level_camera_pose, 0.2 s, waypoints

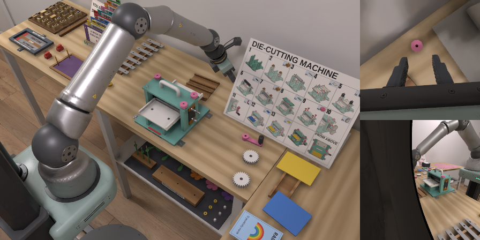R 158 914 1056, 41 89 18, 35 3 -93, 41. Camera 981, -4 74 67, 100 5 0
R539728514541589518535503407041

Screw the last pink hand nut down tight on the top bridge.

R542733516543588519540500408041
